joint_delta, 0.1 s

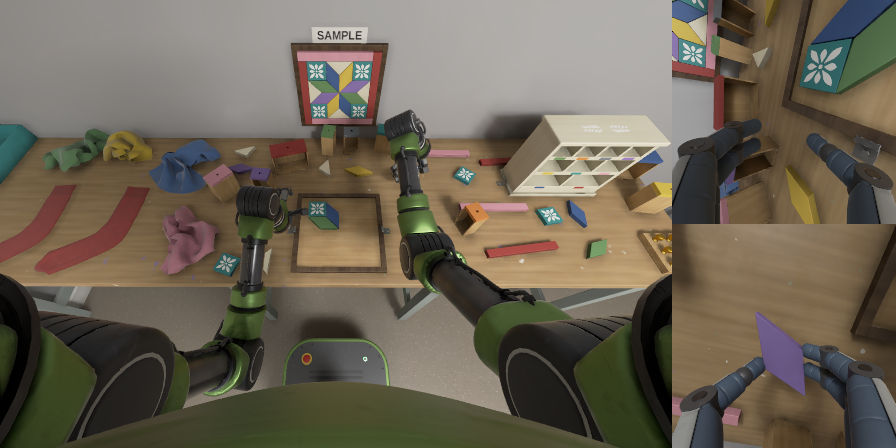R joints -4 35 74 -39 -95 -111, 689 -244 60, 2 0 -100, -31 95 -1, 37, tips 0 -28 145, 12 26 146, -12 27 146. L joints -8 0 122 6 -110 12, 558 151 78, 77 -7 -63, -63 -11 -77, 49, tips 0 33 145, 12 -32 147, -12 -32 147. Torso joints 598. Base. Head 0 60. Camera 102 0 747, 50 0 -87, 0 -100 0

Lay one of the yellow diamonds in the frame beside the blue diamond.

R466411651505482438485t500508498i500494499m500494499 L432498496339499290501t500500500 B500500500 E501500
